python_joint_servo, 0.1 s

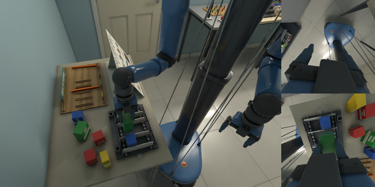R joints 0 -10 122 9 -106 -54, 386 -182 150, 10 15 -98, 84 -55 0, 44. L joints 6 -49 144 0 -96 -6, 150 223 153, 0 0 -100, 0 -100 0, 94. Torso joints 845. Base. Camera 645 98 762, -51 -41 -76, -65 76 3
right.servo_j([0.000, -0.168, 2.123, 0.158, -1.851, -0.939])
right.gripper.move(0.044)
left.servo_j([0.103, -0.854, 2.521, -0.001, -1.668, -0.106])
left.gripper.move(0.094)
torso.move(0.845)
base.move(0.000, 0.000, 0.000)

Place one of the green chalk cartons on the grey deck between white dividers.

right.servo_j([0.001, -0.178, 2.097, 0.157, -1.816, -0.946])
right.gripper.move(0.041)
left.servo_j([0.106, -0.855, 2.521, 0.000, -1.666, -0.109])
